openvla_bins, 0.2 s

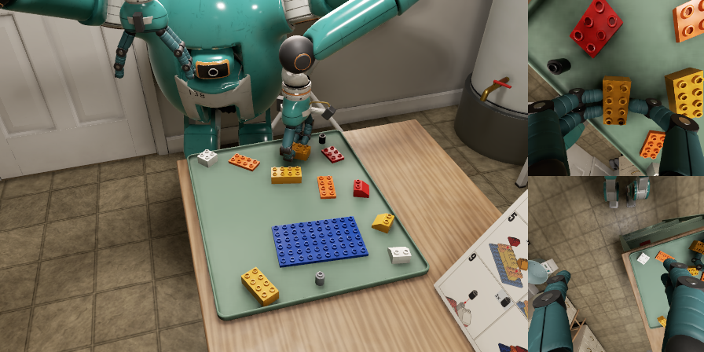R -225 -217 966, 3 76 64, 100 -1 -4, 126, tips 0 -75 146, 12 74 147, -12 74 147. L 71 -56 1065, 3 77 64, -40 60 -70, 29, tips 0 23 130, 12 -23 131, -12 -23 131. Base. Camera 658, -3 -76 -64

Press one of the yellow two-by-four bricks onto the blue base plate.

128 128 128 128 128 128 255 128 128 128 128 128 128 128 128 128 128 127 127 128 128 128 24 128 133 127 128 124 128 128 126 128 128 128 128
